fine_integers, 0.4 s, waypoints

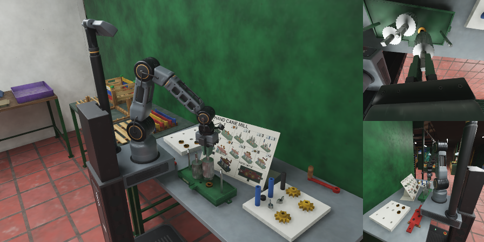R 268 -283 236, 0 0 -100, 37 -93 0, 11. Base. Camera -403 -1252 918, 45 80 -40, 85 -51 -7
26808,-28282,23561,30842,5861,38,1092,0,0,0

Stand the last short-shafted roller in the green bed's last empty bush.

26849,-28209,20932,30877,5867,7,0,-3,-2,-4
